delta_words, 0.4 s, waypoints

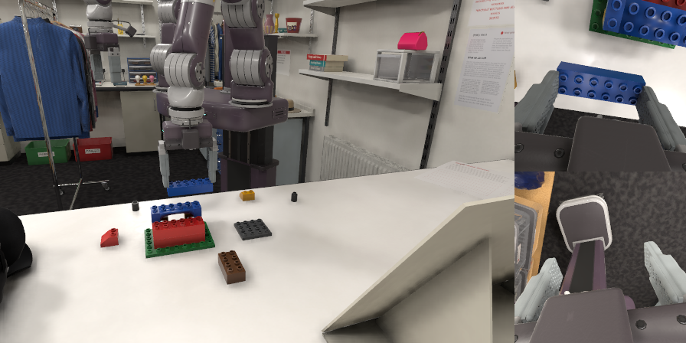R -449 94 1048, 0 100 0, -77 0 64, 94. L -140 269 683, 0 100 1, -94 0 -34, 89. Base. Camera 364, 1 34 94, 100 -3 0

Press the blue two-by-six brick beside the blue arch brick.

R right 0 L left 2 up 32 near 86 tipaway 0 close 11 B500500500
